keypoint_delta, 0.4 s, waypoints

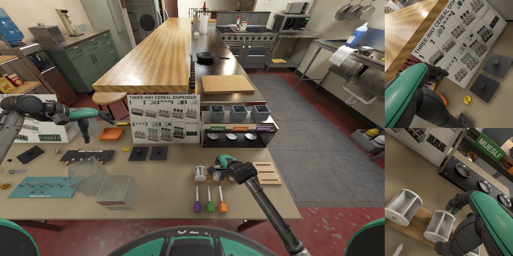R 132 594 290, -10 99 -1, 0 1 100, 63, tips 15 8 124, 24 86 125, 6 86 125, -10 40 66, -22 39 60. L -386 392 367, -1 100 1, -43 0 -90, 96, tips 15 12 123, 21 -106 124, 4 -106 125, -13 -107 122, -28 -104 102. Base. Head 0 45. Camera 1457, 0 71 70, 100 0 0

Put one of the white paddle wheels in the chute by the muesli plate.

R500500500500500528500499472t500514500i500485500m500484500r500500500l500500500 L500500500 B500500500 E500500
